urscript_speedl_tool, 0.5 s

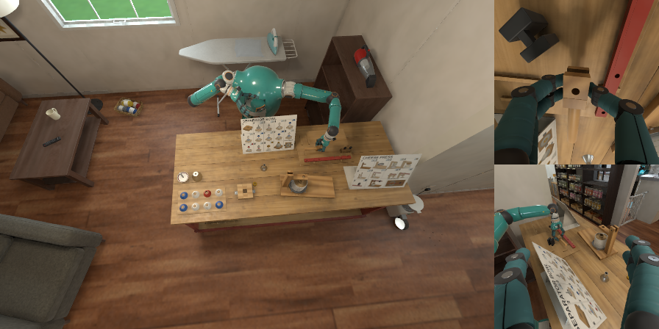R 43 1030 896, 86 29 -43, -44 -1 -90, 126, tips 0 -75 146, 12 74 147, -12 74 147. L 580 1403 798, -8 100 0, 14 1 -99, 19, tips 0 17 145, 12 -16 146, -12 -21 147. Base. Camera 2351, 1 91 42, 100 -1 0

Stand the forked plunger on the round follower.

speedl(in_tool([0.000, 0.000, 0.000, 0.00, 0.00, 0.00]), a=5) # right
rq_move(0) # right
set_thumb([0.000, 0.000, 0.000]) # right
set_index([0.000, 0.000, 0.000]) # right
set_middle([0.000, 0.000, 0.000]) # right
speedl(in_tool([-0.086, 0.029, -0.019, 0.15, -0.77, -0.67]), a=5) # left
rq_move(247) # left
set_thumb([0.000, 0.000, 0.000]) # left
set_index([0.000, 0.000, 0.000]) # left
set_middle([0.000, 0.000, 0.000]) # left
set_base([0.000, 0.000, 0.000])
